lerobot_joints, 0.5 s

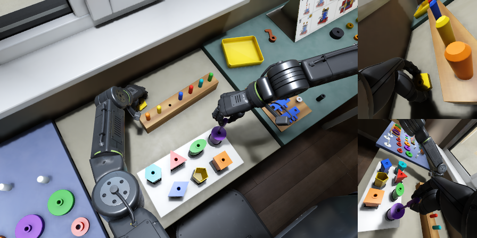R joints 106 56 -106 130 88 -45 17, 407 -85 959, -5 3 -100, 50 87 0, 9, tips 12 27 105, 20 48 106, 5 48 105, -8 35 50, -18 34 45. L joints 75 12 -97 36 119 -45 -51, 671 68 776, 0 0 -100, -51 86 0, 48, tips 13 -10 104, 20 -71 105, 5 -70 105, -8 -34 55, -18 -33 50. Torso joints 665. Base. Camera 300 172 1535, 29 -24 -93, -54 -84 5
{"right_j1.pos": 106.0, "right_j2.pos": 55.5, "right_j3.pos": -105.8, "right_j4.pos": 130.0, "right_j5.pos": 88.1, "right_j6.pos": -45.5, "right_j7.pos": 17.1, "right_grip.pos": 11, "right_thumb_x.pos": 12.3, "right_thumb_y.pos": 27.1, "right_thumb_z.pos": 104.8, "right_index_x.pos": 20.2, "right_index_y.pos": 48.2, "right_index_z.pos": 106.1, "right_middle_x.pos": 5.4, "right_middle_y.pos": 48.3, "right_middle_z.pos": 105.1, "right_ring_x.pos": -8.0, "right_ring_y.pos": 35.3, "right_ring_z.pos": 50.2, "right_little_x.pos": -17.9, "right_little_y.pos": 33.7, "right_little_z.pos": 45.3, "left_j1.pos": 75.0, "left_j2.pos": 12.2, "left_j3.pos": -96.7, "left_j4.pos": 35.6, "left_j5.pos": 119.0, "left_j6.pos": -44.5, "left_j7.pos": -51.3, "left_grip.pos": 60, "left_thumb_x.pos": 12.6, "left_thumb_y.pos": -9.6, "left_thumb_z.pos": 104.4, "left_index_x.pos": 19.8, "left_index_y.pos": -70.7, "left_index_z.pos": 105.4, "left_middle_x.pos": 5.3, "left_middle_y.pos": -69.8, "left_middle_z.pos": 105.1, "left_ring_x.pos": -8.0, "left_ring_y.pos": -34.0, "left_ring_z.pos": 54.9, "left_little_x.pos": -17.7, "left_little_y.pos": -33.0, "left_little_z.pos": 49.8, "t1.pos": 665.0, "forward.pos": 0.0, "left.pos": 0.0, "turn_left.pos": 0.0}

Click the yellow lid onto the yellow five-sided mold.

{"right_j1.pos": 104.2, "right_j2.pos": 55.6, "right_j3.pos": -106.6, "right_j4.pos": 130.1, "right_j5.pos": 86.0, "right_j6.pos": -44.3, "right_j7.pos": 17.4, "right_grip.pos": 0, "right_thumb_x.pos": 14.5, "right_thumb_y.pos": 35.9, "right_thumb_z.pos": 102.3, "right_index_x.pos": 18.8, "right_index_y.pos": 42.0, "right_index_z.pos": 104.1, "right_middle_x.pos": 5.2, "right_middle_y.pos": 45.5, "right_middle_z.pos": 103.8, "right_ring_x.pos": -8.1, "right_ring_y.pos": 34.7, "right_ring_z.pos": 50.8, "right_little_x.pos": -17.6, "right_little_y.pos": 34.0, "right_little_z.pos": 45.9, "left_j1.pos": 74.8, "left_j2.pos": 12.0, "left_j3.pos": -96.6, "left_j4.pos": 35.2, "left_j5.pos": 119.0, "left_j6.pos": -44.4, "left_j7.pos": -51.5, "left_grip.pos": 37, "left_thumb_x.pos": 13.0, "left_thumb_y.pos": -16.4, "left_thumb_z.pos": 104.4, "left_index_x.pos": 20.2, "left_index_y.pos": -66.5, "left_index_z.pos": 105.5, "left_middle_x.pos": 5.2, "left_middle_y.pos": -66.1, "left_middle_z.pos": 105.2, "left_ring_x.pos": -8.5, "left_ring_y.pos": -33.8, "left_ring_z.pos": 53.5, "left_little_x.pos": -17.4, "left_little_y.pos": -33.1, "left_little_z.pos": 48.7, "t1.pos": 665.0, "forward.pos": 0.0, "left.pos": 0.0, "turn_left.pos": 0.0}
